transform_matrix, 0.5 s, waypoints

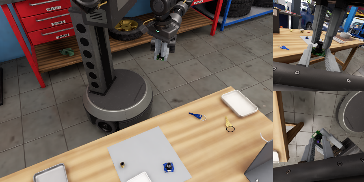R 420 -321 882, 0 0 -100, -90 43 0, 19. L 419 -318 853, 16 -99 0, -99 -16 0, 31. Camera 601 -1041 1393, -27 65 -71, 94 35 -4
right matrix: -0.432 -0.902 0.000 0.420 -0.902 0.432 -0.003 -0.321 0.003 -0.001 -1.000 0.882; gripper: 0.019
left matrix: -0.001 -0.988 0.157 0.419 0.005 -0.157 -0.988 -0.318 1.000 0.000 0.005 0.853; gripper: 0.031

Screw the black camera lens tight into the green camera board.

right matrix: 0.638 -0.770 0.002 0.420 -0.770 -0.638 0.000 -0.321 0.002 -0.001 -1.000 0.882
left matrix: -0.001 -0.988 0.157 0.420 0.004 -0.157 -0.988 -0.318 1.000 0.000 0.005 0.854; gripper: 0.026
